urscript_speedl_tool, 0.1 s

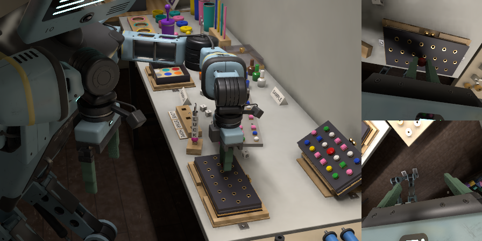R -153 567 804, 0 100 0, -23 0 -97, 110. L 115 742 1076, -1 100 1, 21 1 -98, 21. Base. Camera 827, 0 50 87, 100 0 0

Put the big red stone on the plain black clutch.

speedl(in_tool([0.000, 0.000, 0.000, 0.00, 0.00, 0.00]), a=5) # right
rq_move(0) # right
speedl(in_tool([-0.001, 0.015, -0.002, 0.00, 0.00, 0.00]), a=5) # left
rq_move(254) # left
set_base([0.000, 0.000, 0.00])
